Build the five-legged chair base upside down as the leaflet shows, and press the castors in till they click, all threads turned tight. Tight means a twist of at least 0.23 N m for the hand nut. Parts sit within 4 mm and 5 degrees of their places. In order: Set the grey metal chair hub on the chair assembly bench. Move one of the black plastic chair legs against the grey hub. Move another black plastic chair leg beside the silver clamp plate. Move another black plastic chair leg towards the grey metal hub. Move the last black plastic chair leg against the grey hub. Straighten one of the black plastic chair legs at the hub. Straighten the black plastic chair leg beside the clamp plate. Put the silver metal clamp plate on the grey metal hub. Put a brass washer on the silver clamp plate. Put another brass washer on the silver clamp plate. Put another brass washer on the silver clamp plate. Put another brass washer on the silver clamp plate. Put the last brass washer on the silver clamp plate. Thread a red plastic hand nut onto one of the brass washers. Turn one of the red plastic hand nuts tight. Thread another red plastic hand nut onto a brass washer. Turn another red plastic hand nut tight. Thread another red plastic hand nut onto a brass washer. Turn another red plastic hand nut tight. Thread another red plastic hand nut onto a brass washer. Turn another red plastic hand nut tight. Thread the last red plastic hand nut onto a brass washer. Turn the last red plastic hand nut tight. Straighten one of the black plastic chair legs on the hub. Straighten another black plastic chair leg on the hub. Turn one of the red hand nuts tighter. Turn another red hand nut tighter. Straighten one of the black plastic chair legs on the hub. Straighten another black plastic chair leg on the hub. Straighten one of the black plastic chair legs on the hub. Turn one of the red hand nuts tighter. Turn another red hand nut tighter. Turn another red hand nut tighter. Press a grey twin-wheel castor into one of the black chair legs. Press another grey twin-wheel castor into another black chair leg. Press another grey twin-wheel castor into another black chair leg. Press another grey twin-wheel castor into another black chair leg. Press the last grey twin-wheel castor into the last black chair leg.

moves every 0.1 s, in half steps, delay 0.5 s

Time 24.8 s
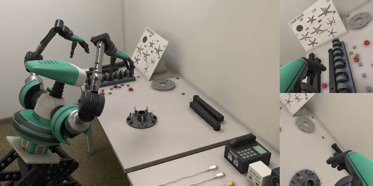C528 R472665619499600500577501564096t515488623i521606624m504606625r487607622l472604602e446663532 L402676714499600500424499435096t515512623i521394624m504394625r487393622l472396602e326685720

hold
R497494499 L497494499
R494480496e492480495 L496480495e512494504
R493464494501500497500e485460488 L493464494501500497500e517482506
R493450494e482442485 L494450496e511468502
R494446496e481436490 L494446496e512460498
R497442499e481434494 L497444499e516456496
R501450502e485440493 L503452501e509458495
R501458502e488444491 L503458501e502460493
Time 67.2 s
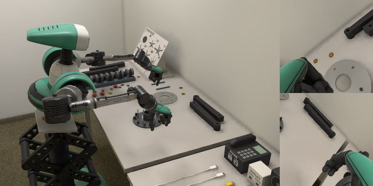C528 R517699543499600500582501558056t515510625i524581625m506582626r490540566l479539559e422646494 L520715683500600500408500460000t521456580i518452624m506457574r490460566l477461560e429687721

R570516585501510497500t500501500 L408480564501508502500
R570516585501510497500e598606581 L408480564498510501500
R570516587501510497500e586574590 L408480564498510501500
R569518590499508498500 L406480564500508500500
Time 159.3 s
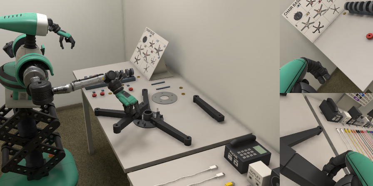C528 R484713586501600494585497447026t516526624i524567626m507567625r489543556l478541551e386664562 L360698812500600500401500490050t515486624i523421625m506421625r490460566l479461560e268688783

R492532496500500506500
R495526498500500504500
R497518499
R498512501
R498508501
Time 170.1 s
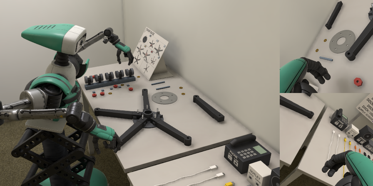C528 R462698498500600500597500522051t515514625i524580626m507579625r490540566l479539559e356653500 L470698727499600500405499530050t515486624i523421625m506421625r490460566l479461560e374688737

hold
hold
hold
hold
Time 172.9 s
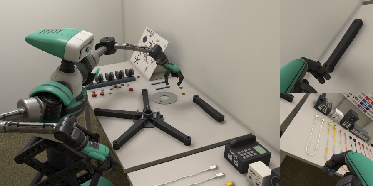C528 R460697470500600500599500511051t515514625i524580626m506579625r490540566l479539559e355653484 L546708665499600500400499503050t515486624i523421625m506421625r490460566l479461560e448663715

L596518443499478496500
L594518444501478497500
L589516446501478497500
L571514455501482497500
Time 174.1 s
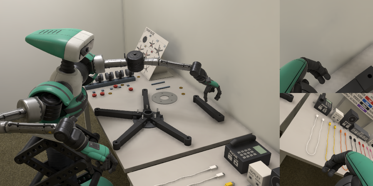C528 R460698469500600500599500511051t515514625i524580626m506579625r490540566l479539559e355653484 L595718636499600500406499465050t515486624i523421625m506421625r490460566l479461560e490666653

L486550533499494498500e496504542
L488556532
L491550521500498500500
L495540508
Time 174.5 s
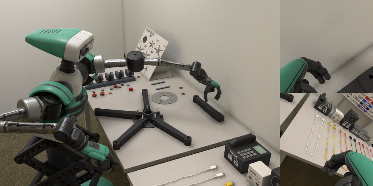C528 R460697470500600500599500511051t515514625i524580626m507579625r490540566l479539559e355653484 L595719636500600500406500465050t515486624i523421625m506421625r490460566l479461560e490666653

L499534503500498500500
L500528500
L499518498
hold
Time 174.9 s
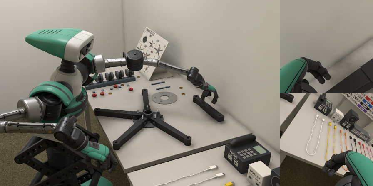C528 R460697470500600500599500511051t515514625i524580626m507579625r490540566l479539559e355653484 L592730642501600500408500462050t515486624i523421625m506421625r490460566l479461560e490667661

hold
hold
Lt500494500i500505500m500506500
Lt500488500i500511500m500511500
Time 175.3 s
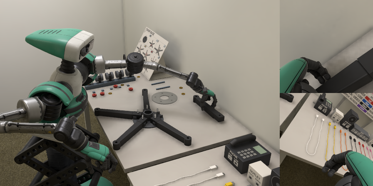C528 R460698469500600500599500511051t515514625i524580626m507579625r490540566l479539559e355653484 L592736643500600500408500461050t515486624i523421625m506421625r490460566l479461560e490671661

Lt500488500i500512500m500512500
Lt500489500i500510500m500505500
Lt500499500i500505500m500505500
Lt501489497i500505499m500506498r500500499l500499499
Lt503476492i499511496m500512495r500500497l500500497
Lt504466487i498515495m499515493l501500497
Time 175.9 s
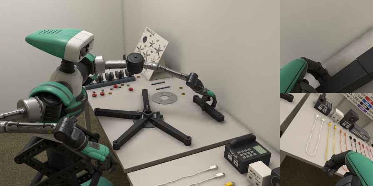C528 R460698470500600500599500511051t515514625i524580626m507579625r490540566l479539559e355653484 L592737642500600500408500461044t515483625i523424625m506424625r490460566l479461560e490671660

Li498515495r500500497l501500497
Lt504466487i498517495m499517493r500500497l501499497
Lr500500497
Lt504467487r500500497l500500498
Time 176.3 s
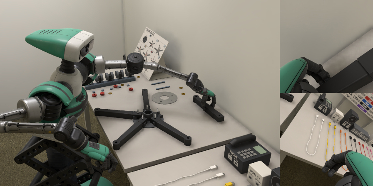C528 R460698470500600500599500511051t515514625i524580626m507579625r490540566l479539559e355653484 L592737643500600500408500461029t515476625i524433626m506433626r490460566l479461560e490671660

Lt504468488m500516494r500500497l500500498
Lt503470489i497515495m500515494l500500498
Lt503471489r500499498l500499498
Lt503473491i498514496m499514495
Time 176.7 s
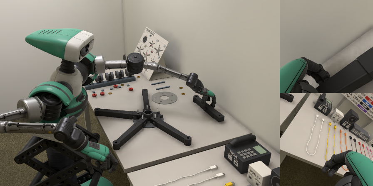C528 R460698470500600500599500511051t515514625i524580626m507579625r490540566l479539559e355653484 L592737642500600500408500461026t515474624i524433625m506433625r490460562l479461555e490671660

Ll500499499
Lt503474491r499499499l500499499
L500494500i498513496m499513495
L500484500t502475492r499499499
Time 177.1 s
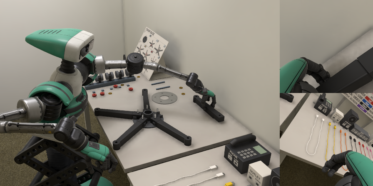C528 R460697470500600500599500511051t515514625i524580626m506579625r490540566l479539559e355653484 L592737643500600500408500461026t515474624i524433625m507433625r491460558l479460552e490671660

L500466500
L498446501
L498432501
L498426501
L500430500
L500442500
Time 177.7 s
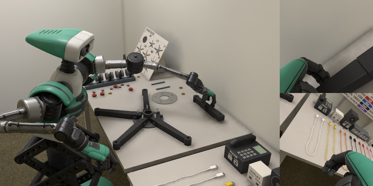C528 R460698470500600500599500511051t515514625i524580626m507579625r490540566l479539559e355653484 L592735643500600500408500461026t515474624i524433625m507433626r490458556l478459551e490671661

L500464500t503474491r500499500e499480496
hold
L500494500
Lt503473491i498514496m499514494
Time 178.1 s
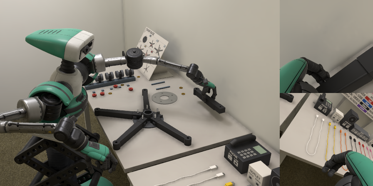C528 R460697470500600500599500511051t515514625i524580626m507579625r490540566l479539559e355653484 L592722643501600500408500461026t515474624i524433625m507433626r490458556l478459551e489665663

hold
B501500500
B504500500
B506500500
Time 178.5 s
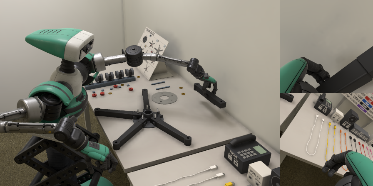C528 R460698470500600500599500511051t515514625i524580626m507579625r490540566l479539559e355653484 L592716643500600500408500461026t515474624i524433625m507433626r490457556l478459551e489661663

hold
hold
hold
hold
hold
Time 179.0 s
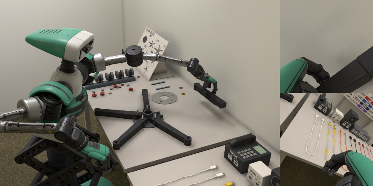C528 R460697470500600500599500511051t515514625i524580626m507579625r490540566l479539559e355653484 L592716643500600500408500461026t515474624i523433625m507433625r490457556l478459551e489661663

L500500500
hold
hold
hold
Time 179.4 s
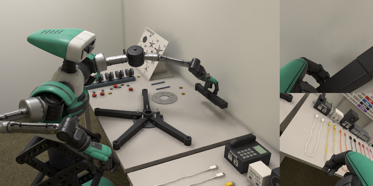C528 R462698469500600500599500511051t515514625i524580626m506579625r490540566l479539559e356653483 L594716642500600500408500461026t515474624i523433625m507433625r490457556l478459551e490661662

L482496496500518500500
L464496494502536499500
L444494493502554499500
L432492489502566499500
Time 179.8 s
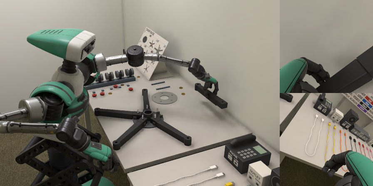C528 R461698469500600500599500511051t515514625i524580626m507579625r490540566l479539559e356653483 L594716642500600500408500461026t515474624i523433625m507433625r490457556l478459551e490661663

L425490487502572499500e454494589
L425492487503574501500
L425492487503574501500
L423494488502574499500t501473490
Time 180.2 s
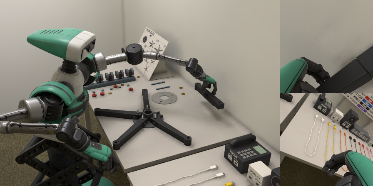C528 R461698469500600500599500511051t515514625i524580626m506579625r490540566l479539559e356653483 L591716642500600500405500469026t516474624i523433626m507434625r490457556l478459551e488660670

L423494488500574500500
L425494487500574500500
L427494486500572500500
L429494488500568500500t502472490i499515495m498515494e480508520
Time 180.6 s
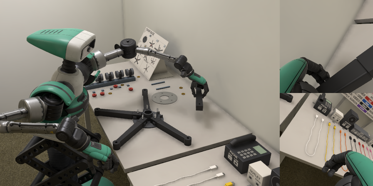C528 R461697469500600500599500511051t515514625i524580626m507579625r490540566l479539559e356653483 L577715640502600502401501515026t516474624i523433626m507434625r490457556l478459551e479659689

L443494491500556500500
L459494494500540500500
L477496496500522500500
hold
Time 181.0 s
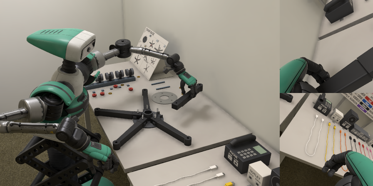C528 R461697469500600500599500511051t515514625i524580626m507579625r490540566l479539559e356653483 L561714637503600502423501563026t515474624i523433625m507433625r490457556l478459551e471663699

hold
hold
L495514508499498503500
L490528519500496504500
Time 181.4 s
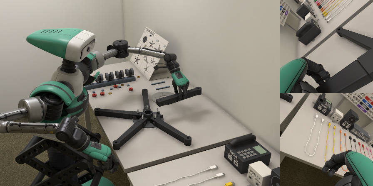C528 R461697469500600500599500511051t515514625i524580626m507579625r490540566l479539559e356653483 L548713635505600501460502592026t514474624i524434625m505434625r490457556l478459551e468665702

L489534523500496504500
L492528518
L495520508500498500500t504471490
L496514501
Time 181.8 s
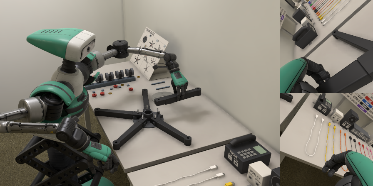C528 R461698469500600500599500511051t515514625i524580626m507579625r490540566l479539559e356653483 L547713635505600500463502593026t514474624i524434625m505434625r490457556l478459551e467665703

L498510501
L501510502
L501514502
L500516500t503472490m500514494
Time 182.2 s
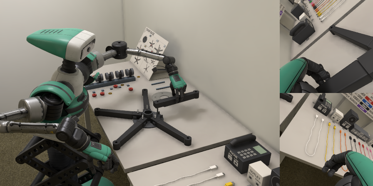C528 R461697469500600500599500511051t515514625i524580626m507579625r490540566l479539559e356653483 L545719639503600500461501592026t514474624i524434625m505434625r490457556l478459551e465667705

L499510498
hold
hold
hold
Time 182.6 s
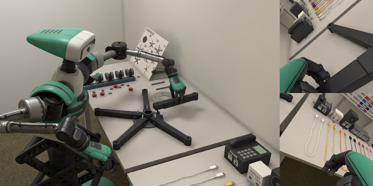C528 R461698469500600500599500511051t515514625i524580626m507579625r490540566l479539559e356653483 L545722639503600500460501592026t515474624i524434625m505434625r490457556l478459551e465668705

L498508501
L498520501
L498524501
L500522500502500499500
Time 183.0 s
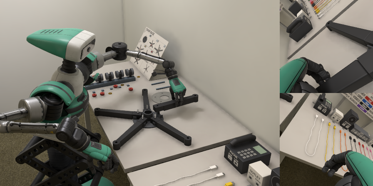C528 R461698469500600500599500511051t515514625i524580626m507579625r490540566l479539559e356653483 L545725639503600500460501592026t515474624i525434625m506434625r490457556l478459551e465669705

L499514503501498497500e497496503
L497508503
L497502499501502497500
L502502493500506500500
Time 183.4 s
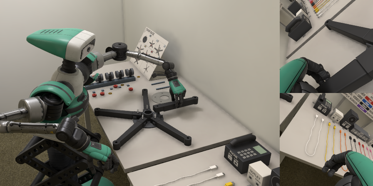C528 R461698469500600500599500511051t515514625i524580626m506579625r490540566l479539559e356653483 L545728639503600500460501592026t515474624i525434625m506434625r490457556l478459551e465669705

L502500493500504500500
L501500497500498500500
L497500503500496500500
L496504508500494500500
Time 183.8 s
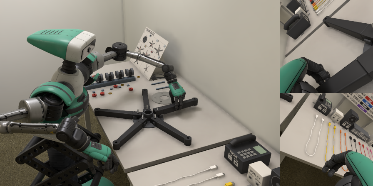C528 R461698469500600500599500511051t515514625i524580626m506579625r490540566l479539559e356653484 L544731639504600501460501591026t515474624i525434625m506434625r490457556l478459551e465670705

L498512505499498503500
L500518500498502505500t504472491i497514495
L501518497
L502514499499500503500
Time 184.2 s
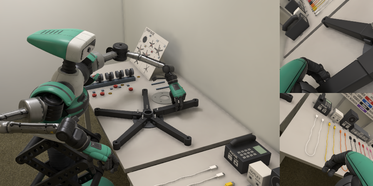C528 R461698469500600500599500511051t515514625i524580626m506579625r490540566l479539559e356653484 L545732638504600501461501592026t514475624i525434625m506434625r490457556l478459551e466670704

L500506500499500503500t504471490
Lt505470489i498515495
L500498500t505469489m500515494
Li498516495
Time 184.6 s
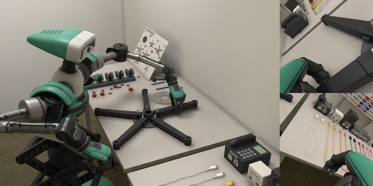C528 R461697469500600500599500511051t515514625i524580626m507579625r490540566l479539559e356653484 L544734639502600500460501592026t515475624i524434625m506434625r490457556l478459551e466671704

Lt504468489
hold
Lt504469489i498515495
hold
L499498498500502500500t504471490m499514494
hold
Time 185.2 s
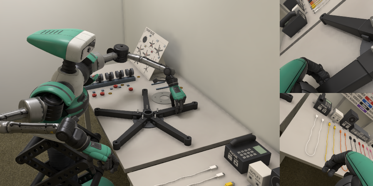C528 R461697469500600500599500511051t515514625i524580626m507579625r490540566l479539559e356653484 L545736639500600499460501592026t515475624i523434625m507434625r490457556l478459551e467672703

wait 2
L499500498t502485496i499507498m499507497
Lt500501500i500501500m500501500
L500500500i500499500m500499500
Lt500501500i500498500m500498500
Lt500501500i500498500m500498500
Lt500502500i500497500m500497500
Lt500507500i500492500m500492500r500501502l500500502
Lt500509500i500490500m500490500r500502506l500501503
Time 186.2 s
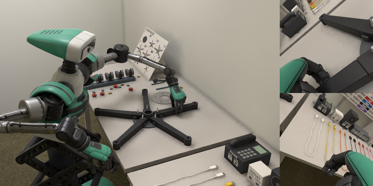C528 R461697469500600500599500511051t515514625i524580626m507579625r490540566l479539559e356653484 L545736639500600499461501592029t515477625i523433625m507433625r490457556l478459551e467672703

Lt500506500l501502506
Ll500501503
Lr500500502
Lr500500502l500500502
Lr500500502
